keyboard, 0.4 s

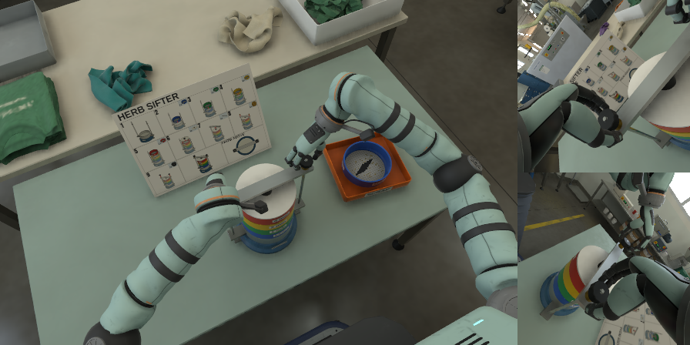R 89 751 423, 0 100 0, -88 0 -47, 38, tips 13 14 104, 18 64 105, 3 64 105. L -106 752 329, 0 100 0, 31 0 -95, 38, tips 13 -14 105, 18 -65 105, 3 -64 105. Base. Camera 1062, -3 89 46, 100 3 0

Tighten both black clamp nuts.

R> f1 s1 e1 x24 thumb 1 15 -3 index 0 -10 -2 middle 0 -5 -1 L> e1 x25 thumb 1 -15 -4 index 0 9 -2 middle 0 5 -1
